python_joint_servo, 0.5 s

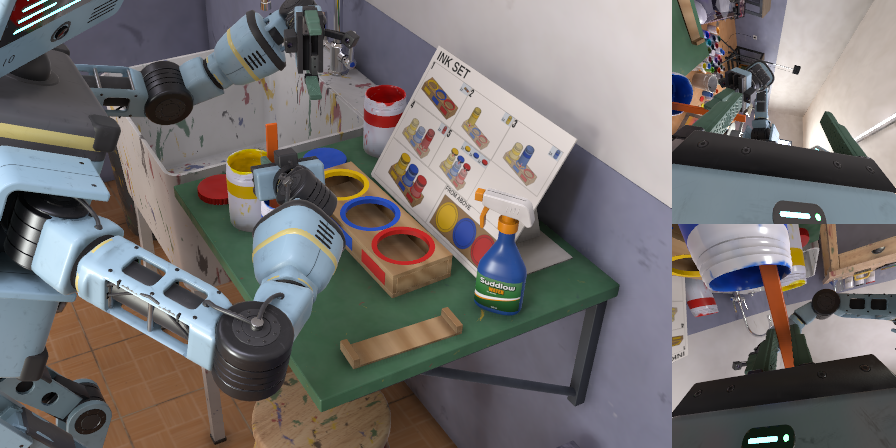R joints 90 60 -68 120 -51 31 129, 462 -89 1055, 16 96 -25, -99 17 1, 19. L joints 94 1 -20 57 113 -90 -148, 572 -33 1194, -34 -94 0, 1 -1 100, 110. Torso joints 420. Base. Camera -45 -1295 1854, 38 72 -58, 89 -46 0
right.servo_j([1.565, 1.051, -1.183, 2.090, -0.897, 0.545, 2.253])
right.gripper.move(0.019)
left.servo_j([1.634, 0.009, -0.357, 0.993, 1.966, -1.577, -2.575])
left.gripper.move(0.110)
torso.move(0.420)
base.move(0.000, 0.000, 0.000)

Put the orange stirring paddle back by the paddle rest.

right.servo_j([1.520, 1.066, -1.101, 1.968, -0.775, 0.680, 2.116])
right.gripper.move(0.000)
